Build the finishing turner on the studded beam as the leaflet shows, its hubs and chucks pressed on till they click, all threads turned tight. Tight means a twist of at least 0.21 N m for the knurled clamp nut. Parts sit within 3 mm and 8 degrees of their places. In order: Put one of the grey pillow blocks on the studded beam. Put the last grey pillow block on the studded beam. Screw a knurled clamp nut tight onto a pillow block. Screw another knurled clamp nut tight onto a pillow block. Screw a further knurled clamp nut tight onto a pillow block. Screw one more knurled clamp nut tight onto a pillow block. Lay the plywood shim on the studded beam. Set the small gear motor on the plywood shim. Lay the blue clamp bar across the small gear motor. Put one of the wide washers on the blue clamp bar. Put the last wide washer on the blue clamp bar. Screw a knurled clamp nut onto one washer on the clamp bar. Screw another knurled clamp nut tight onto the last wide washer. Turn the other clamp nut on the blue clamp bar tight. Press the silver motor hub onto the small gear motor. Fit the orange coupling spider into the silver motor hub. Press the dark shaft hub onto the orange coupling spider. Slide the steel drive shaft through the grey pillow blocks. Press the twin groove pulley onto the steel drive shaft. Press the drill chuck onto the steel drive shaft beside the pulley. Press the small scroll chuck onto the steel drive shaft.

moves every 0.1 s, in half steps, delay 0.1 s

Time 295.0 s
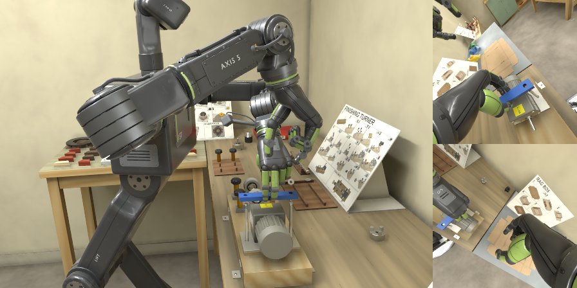C517 R528561422467594496594533509026t515518624i515575626m507544574r490540566l478539560e461532382 L525600463499600500493500600019t515471624i524437625m506437625r490458556l478458551e548554559

L499498503
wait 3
L499496504
hold
L497498505
hold
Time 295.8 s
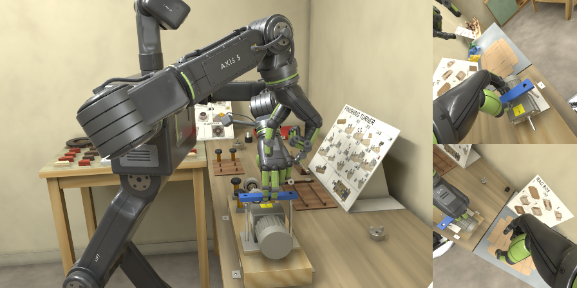C517 R528561421467594496594533509026t515518624i515575626m507544574r490540566l478539560e461532382 L525600463499600500493500600019t515471624i524437625m506437625r490458556l478458551e548554560

L499498503
hold
L499498503
L499502503499502498500
L501506502
L498508501497500499500
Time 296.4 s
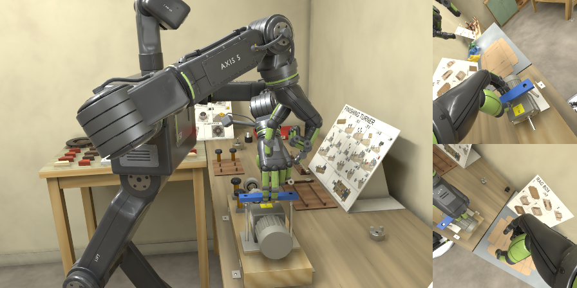C517 R528561421467594496594533509026t515518624i515575626m507544574r490540566l478539560e461532382 L526601463500600500494500600019t515471624i524437625m506437625r490458556l478458551e548555560

L498508501
L499508503500500500500
L499508503
L497506503
L497506503
